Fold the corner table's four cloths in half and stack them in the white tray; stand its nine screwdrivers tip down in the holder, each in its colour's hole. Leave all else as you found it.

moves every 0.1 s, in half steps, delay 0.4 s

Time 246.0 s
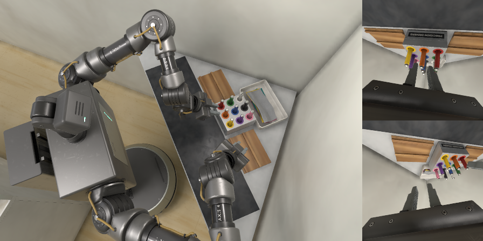C569 R549729309551571549430500572025e521658218 L529747356570570510486499599025e474660396

R500500500500500500540 L494494510500500500540
R498500501500500500540 L488488522500500500540
R498500501500500500540 L484480535500502500540
R498498501500500500540 L479474547500504500540
R500498500500500500540 L474472551500504500540
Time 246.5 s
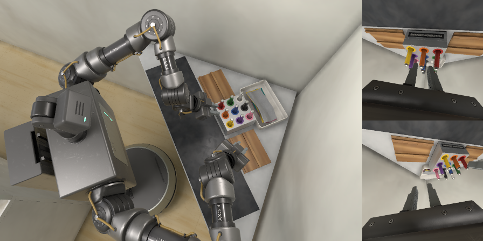C569 R549729309551571549430500572025e521658218 L529747356570571511486499599029e474659396

R500498500500500500528 L474472551500502500540
R500500500 L476472550500502500540
L478474549500504500537e452482560
L476474550
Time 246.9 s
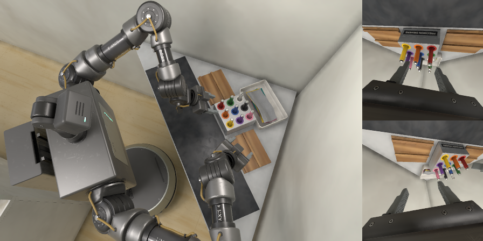C569 R549729309551571549430500572082e521659218 L526743362570571510487499599065e469656404

L474472551500504500500
L476472550
L476472550500504500500
L476472550
